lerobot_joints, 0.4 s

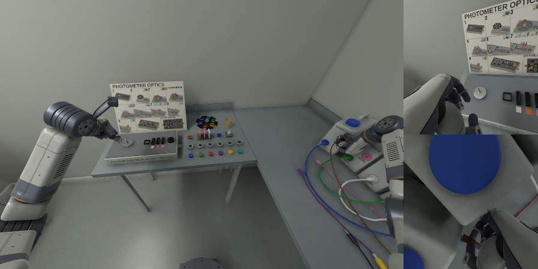R joints 41 53 -1 52 51 -84 132, 603 -668 96, 84 20 -51, -46 -24 -86, 0, tips 18 38 105, 19 58 108, 6 45 63, -10 43 56, -22 42 51. L joints 31 46 -9 124 32 -107 70, 528 340 196, 20 -22 -96, -75 -67 0, 13, tips 18 -27 106, 17 -67 108, 6 -43 74, -10 -40 66, -21 -39 60. Torso joints 713. Base. Head 0 43. Camera 132 0 580, 73 0 -68, 0 -100 0
{"right_j1.pos": 41.0, "right_j2.pos": 53.4, "right_j3.pos": -0.7, "right_j4.pos": 51.9, "right_j5.pos": 51.4, "right_j6.pos": -83.8, "right_j7.pos": 132.5, "right_grip.pos": 0, "right_thumb_x.pos": 17.5, "right_thumb_y.pos": 37.8, "right_thumb_z.pos": 105.2, "right_index_x.pos": 18.6, "right_index_y.pos": 58.2, "right_index_z.pos": 107.6, "right_middle_x.pos": 6.5, "right_middle_y.pos": 45.4, "right_middle_z.pos": 62.5, "right_ring_x.pos": -9.8, "right_ring_y.pos": 42.8, "right_ring_z.pos": 55.8, "right_little_x.pos": -21.9, "right_little_y.pos": 42.1, "right_little_z.pos": 51.0, "left_j1.pos": 30.6, "left_j2.pos": 46.1, "left_j3.pos": -8.6, "left_j4.pos": 123.6, "left_j5.pos": 32.3, "left_j6.pos": -106.6, "left_j7.pos": 69.7, "left_grip.pos": 13, "left_thumb_x.pos": 17.7, "left_thumb_y.pos": -27.3, "left_thumb_z.pos": 106.1, "left_index_x.pos": 17.2, "left_index_y.pos": -66.7, "left_index_z.pos": 108.0, "left_middle_x.pos": 6.5, "left_middle_y.pos": -43.3, "left_middle_z.pos": 73.8, "left_ring_x.pos": -9.7, "left_ring_y.pos": -40.2, "left_ring_z.pos": 65.9, "left_little_x.pos": -21.3, "left_little_y.pos": -39.3, "left_little_z.pos": 59.7, "t1.pos": 712.5, "forward.pos": 0.0, "left.pos": 0.0, "turn_left.pos": 0.0, "pan.pos": 0.0, "tilt.pos": 43.0}

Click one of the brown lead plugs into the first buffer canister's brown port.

{"right_j1.pos": 62.2, "right_j2.pos": 48.7, "right_j3.pos": -16.4, "right_j4.pos": 32.8, "right_j5.pos": 36.7, "right_j6.pos": -89.7, "right_j7.pos": 130.6, "right_grip.pos": 0, "right_thumb_x.pos": 20.2, "right_thumb_y.pos": 63.9, "right_thumb_z.pos": 85.1, "right_index_x.pos": 25.5, "right_index_y.pos": 29.4, "right_index_z.pos": 80.6, "right_middle_x.pos": 6.5, "right_middle_y.pos": 44.7, "right_middle_z.pos": 63.2, "right_ring_x.pos": -9.9, "right_ring_y.pos": 43.0, "right_ring_z.pos": 55.6, "right_little_x.pos": -21.2, "right_little_y.pos": 41.3, "right_little_z.pos": 50.8, "left_j1.pos": 31.0, "left_j2.pos": 45.9, "left_j3.pos": -9.0, "left_j4.pos": 123.5, "left_j5.pos": 32.1, "left_j6.pos": -106.8, "left_j7.pos": 69.8, "left_grip.pos": 13, "left_thumb_x.pos": 17.8, "left_thumb_y.pos": -26.7, "left_thumb_z.pos": 106.6, "left_index_x.pos": 17.1, "left_index_y.pos": -66.6, "left_index_z.pos": 107.9, "left_middle_x.pos": 6.5, "left_middle_y.pos": -43.4, "left_middle_z.pos": 73.9, "left_ring_x.pos": -9.8, "left_ring_y.pos": -41.0, "left_ring_z.pos": 66.0, "left_little_x.pos": -21.2, "left_little_y.pos": -39.3, "left_little_z.pos": 59.7, "t1.pos": 712.6, "forward.pos": -0.2, "left.pos": 0.0, "turn_left.pos": 0.0, "pan.pos": 0.0, "tilt.pos": 43.0}
